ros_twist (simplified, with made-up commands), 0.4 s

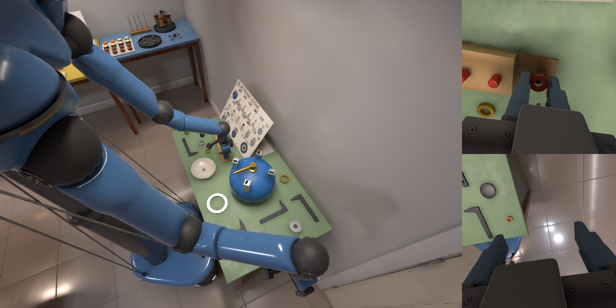R 427 -493 327, 0 0 -100, 0 -100 0, 94. L 486 188 38, 0 0 -100, -16 -99 0, 26. Base. Camera 257 -518 1046, 21 56 -80, 92 -40 -4

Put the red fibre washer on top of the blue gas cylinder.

right_twist: {linear: {x: 0.000, y: 0.000, z: 0.000}, angular: {x: 0.00, y: 0.00, z: 0.00}}
right_gripper: {position: 0.094}
left_twist: {linear: {x: 0.028, y: -0.073, z: 0.177}, angular: {x: 0.00, y: -0.02, z: -0.02}}
left_gripper: {position: 0.021}
cmd_vel: {linear: {x: 0.000, y: 0.000}, angular: {z: 0.000}}
